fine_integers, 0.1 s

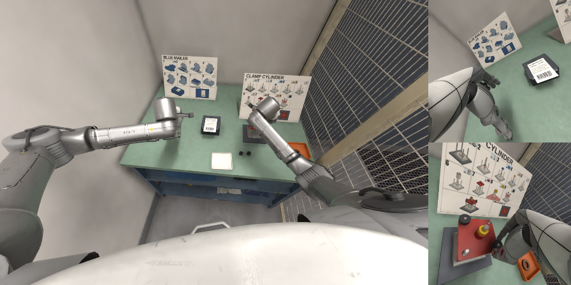R 640 -395 138, 0 0 -100, 59 -81 0, 10, tips 15 32 134, 16 69 135, 7 47 73, -11 44 64. L 643 82 208, 0 0 -100, -100 0 0, 104, tips 9 10 133, 25 -112 135, 6 -113 135, -11 -113 131. Base. Camera 129 -11 755, 57 -9 -82, -16 -99 0
63974,-39535,13802,29860,9661,-42,981,1550,3175,13374,1649,6856,13499,669,4695,7316,-1056,4376,6449,64298,8194,20828,22207,-22200,-32,10370,877,988,13310,2491,-11247,13484,649,-11253,13532,-1138,-11317,13131,0,0,0

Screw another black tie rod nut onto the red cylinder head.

63876,-39601,13838,27319,15602,18,0,1700,4926,12827,1905,5246,12950,669,4696,7013,-1057,4485,6148,64295,8171,20832,22206,-22198,-29,10370,877,988,13310,2492,-11248,13484,649,-11252,13532,-1138,-11317,13131,0,2,1
